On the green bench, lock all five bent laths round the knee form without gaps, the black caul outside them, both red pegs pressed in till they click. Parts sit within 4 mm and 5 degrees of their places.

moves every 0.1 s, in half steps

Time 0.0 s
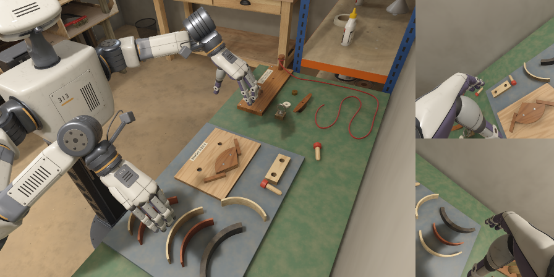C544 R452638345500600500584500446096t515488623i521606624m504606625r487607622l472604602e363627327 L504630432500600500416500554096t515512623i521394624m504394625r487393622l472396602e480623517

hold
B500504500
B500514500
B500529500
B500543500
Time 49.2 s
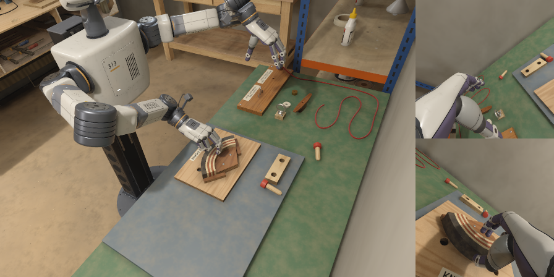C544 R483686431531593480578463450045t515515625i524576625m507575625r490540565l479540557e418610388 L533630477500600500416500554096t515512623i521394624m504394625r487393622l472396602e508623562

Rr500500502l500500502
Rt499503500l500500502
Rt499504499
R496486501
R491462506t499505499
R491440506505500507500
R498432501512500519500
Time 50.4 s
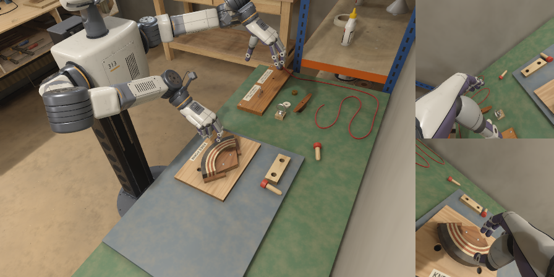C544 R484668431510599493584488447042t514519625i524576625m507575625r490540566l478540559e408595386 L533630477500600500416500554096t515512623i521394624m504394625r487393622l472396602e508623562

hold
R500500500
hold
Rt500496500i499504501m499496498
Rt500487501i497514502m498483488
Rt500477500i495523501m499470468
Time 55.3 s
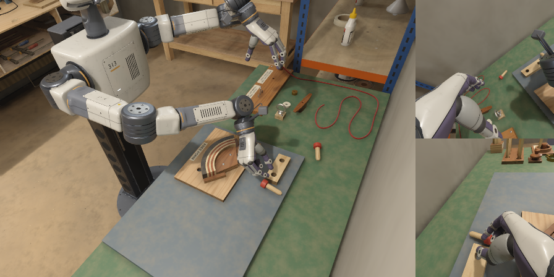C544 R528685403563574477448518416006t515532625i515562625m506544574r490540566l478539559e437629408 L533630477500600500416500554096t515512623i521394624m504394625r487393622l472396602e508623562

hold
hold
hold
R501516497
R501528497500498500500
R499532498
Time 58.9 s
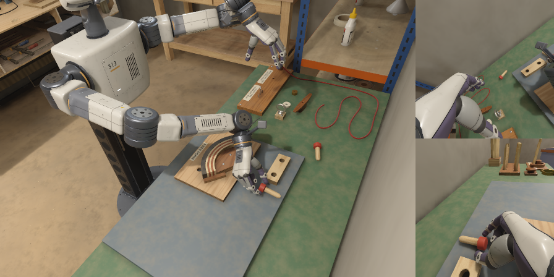C544 R523695395554577465446500416021t515522625i515571626m506544574r490540566l478539559e437633408 L533630477500600500416500554096t515512623i521394624m504394625r487393622l472396602e508623562

hold
hold
Rt500507500i500494500
R500500500
Ri500494500
Rt500505500i500494500
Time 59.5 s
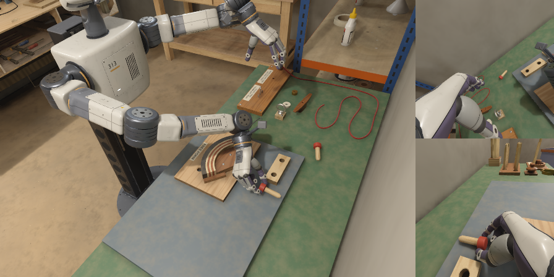C544 R523695395554576465446500416013t515527625i515567626m506544574r490540566l478539559e437633409 L533630477500600500416500554096t515512623i521394624m504394625r487393622l472396602e508623562

Rt501509497i501490497m500500499r500500499
Rt502518494i503481494m500500497r500500497l501500497
Rt502526490i504474489
Ri504476491m500500497r500500497
Rt503526491i505475490m500500497r500500497l501501498
R500490500t503526491m500500497l501501498
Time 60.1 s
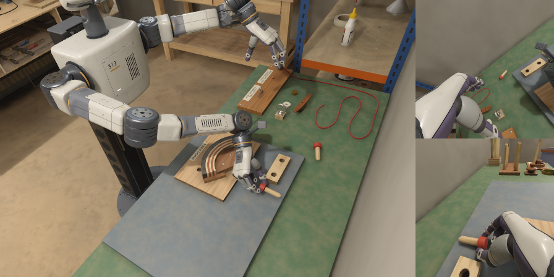C544 R523695395554576465446500416011t515529624i517565625m507544570r490540562l479539556e437633409 L533630477500600500416500554096t515512623i521394624m504394625r487393622l472396602e508623562

R500468500i503475490m500500497r500500497l500500498
R496442501499498503500m500500497r500500497l500500498
R489424504499494509500
R480424508499488520500t507526491m500500497r500501497l500501498
R472436511499482529500
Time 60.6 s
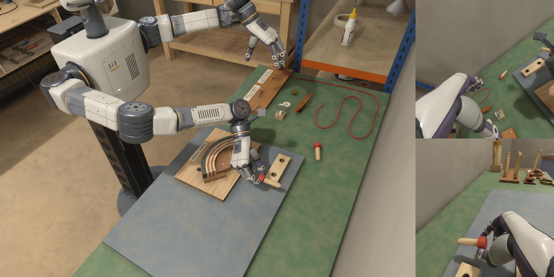C544 R521682396551579467449497414010t513529624i518565625m507544566r490540559l479540553e435625405 L533630477500600500416500554096t515512623i521394624m504394625r487393622l472396602e508623562

R469456515498478533500m500500497l500501498
R467466515499478535500
R467472515499478535500m500501498r500501499l500501499
R466470516497478536500
R466472516497478536500
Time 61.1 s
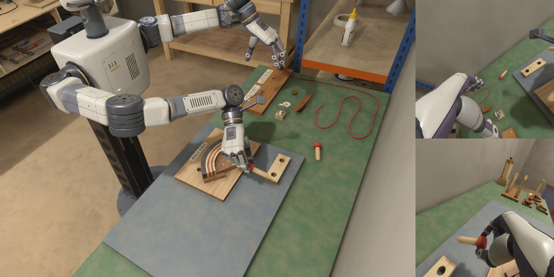C544 R512673399532591473469484406011t515529624i518564625m507545563r490541556l478542551e432615402 L533630477500600500416500554096t515512623i521394624m504394625r487393622l472396602e508623562

R466472518497478536500r499502499
R466472516499478535500
R466474516499478535500
R466476516500478537500
R466478518497478536500
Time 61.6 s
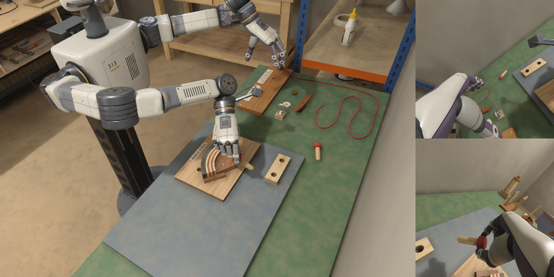C544 R503667404509597476493477403011t515529624i518564625m507545563r490543556l478542551e430608400 L533630477500600500416500554096t515512623i521394624m504394625r487393622l472396602e508623562

R464482519497478536500
R463486521497478536500
R463490519499478535500t506526491e495472504
R463492521499478535500e496462512
R461494520499478535500e496464512
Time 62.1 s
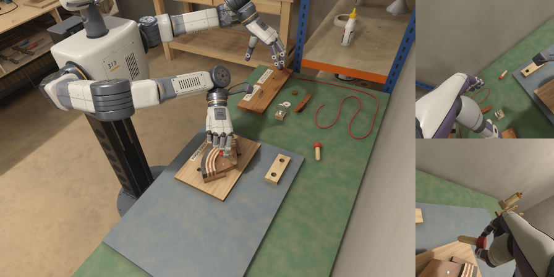C544 R494664408488596474516476404011t517529624i518564625m507545563r490543556l478542551e428601401 L533630477500600500416500554096t515512623i521394624m504394625r487393622l472396602e508623562

R461498522497478536500
R459500521499478535500
R459504521499478535500e499474513
R457504522499478535500e499466518
R458504524497478536500t501526491e501472519
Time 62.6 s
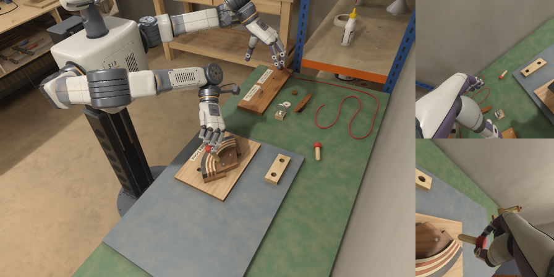C544 R482664413464587467542484411011t519529624i517564625m507545563r490543556l478542551e428594404 L533630477500600500416500554096t515512623i521394624m504394625r487393622l472396602e508623562

R456508524498476538500
R457510522499478535500
R463518519500480532500
R470530516500484526500
R480534510499490518500
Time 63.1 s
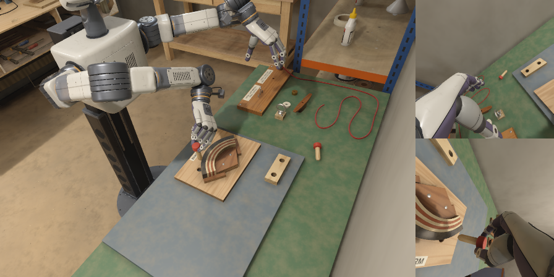C544 R472667418448575458560497420011t518529624i517565625m507545563r490543556l478542551e429593406 L533630477500600500416500554096t515512623i521394624m504394625r487393622l472396602e508623562

R491522506
hold
R500500500
hold
R499502498
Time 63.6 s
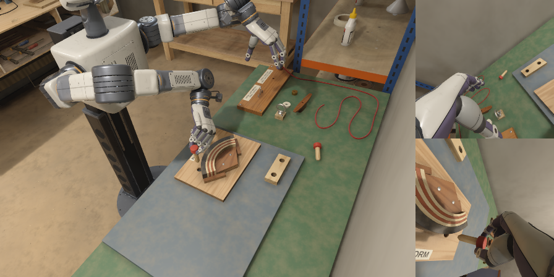C544 R471669418446572457561498421011t518529624i517565625m507545563r490543556l478542551e430595407 L533630477500600500416500554096t515512623i521394624m504394625r487393622l472396602e508623562

R503516497504500505500
R505534496506500509500
R507546495506500509500
R507546497
R504540500
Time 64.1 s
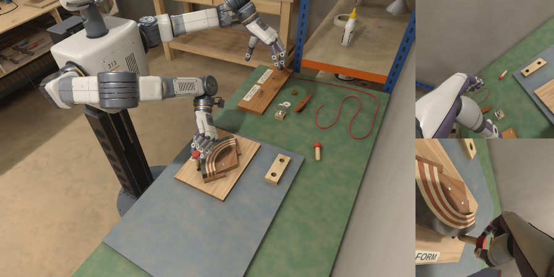C544 R472677418443571459561504421011t518529624i517565625m507545563r490543556l478542551e432600407 L533630477500600500416500554096t515512623i521394624m504394625r487393622l472396602e508623562

R503532501
R500518500
R500506500
hold
hold
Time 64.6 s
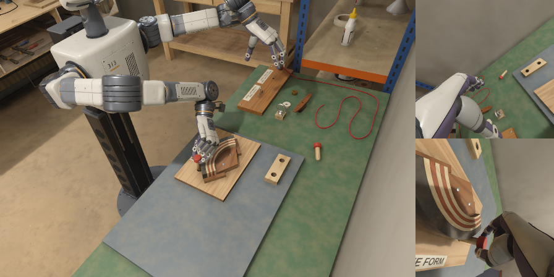C544 R472681418443571459561503421011t517529624i517565625m507545563r490543556l478542551e433602407 L532630477500600500416500554096t515512623i521394624m504394625r487393622l472396602e508623562

R501512502499500498500t503534485i504467485
R499522503t503536483i504465483
R500528504t504537483i505465483
R499528503
R499526503
